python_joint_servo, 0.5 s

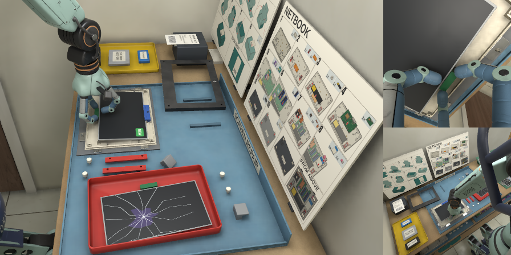R joints -32 8 128 -13 31 -132, 301 193 25, 6 2 -100, -99 11 -6, 32, tips 0 -18 129, 26 6 131, -26 6 131. Torso joints 149. Base. Camera 297 -645 662, 25 73 -64, 96 -28 6
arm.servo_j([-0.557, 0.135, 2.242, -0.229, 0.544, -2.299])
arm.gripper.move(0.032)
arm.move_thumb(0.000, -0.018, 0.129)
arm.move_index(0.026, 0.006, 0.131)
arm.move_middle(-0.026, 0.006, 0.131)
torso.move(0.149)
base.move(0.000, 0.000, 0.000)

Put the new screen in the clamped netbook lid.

arm.servo_j([-0.553, 0.150, 2.245, -0.236, 0.526, -2.286])
arm.gripper.move(0.017)
arm.move_index(0.006, 0.004, 0.121)
arm.move_middle(-0.007, 0.004, 0.122)
